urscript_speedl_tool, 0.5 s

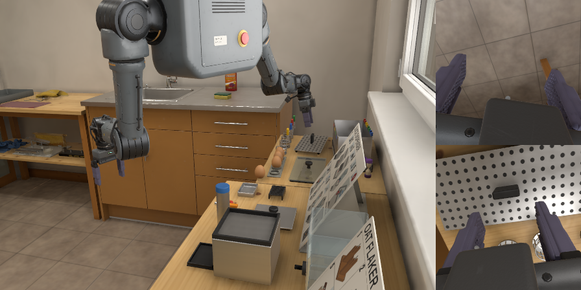R 434 494 1799, 19 98 -8, -36 0 -93, 61. L -441 560 1344, 0 100 0, 68 0 74, 94. Base. Camera 613, -1 31 95, 100 4 0

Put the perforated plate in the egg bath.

speedl(in_tool([0.011, -0.008, 0.024, 0.00, -0.01, 0.07]), a=5) # right
rq_move(89) # right
speedl(in_tool([0.000, 0.000, 0.000, 0.00, 0.00, 0.00]), a=5) # left
rq_move(0) # left
set_base([0.000, 0.000, 0.000])
